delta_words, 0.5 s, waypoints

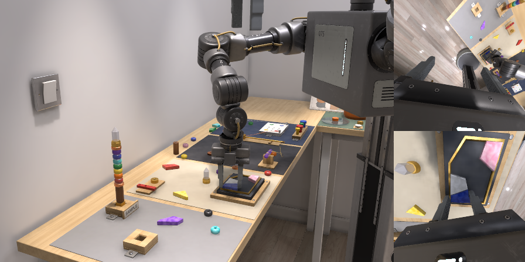R 97 502 1087, 0 100 0, 99 0 -15, 44. L 94 24 785, 0 100 0, -18 0 98, 110. Base. Camera 542, 0 29 96, 100 1 0

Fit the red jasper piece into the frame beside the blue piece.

R up 3 away 1 open 15 L right 0
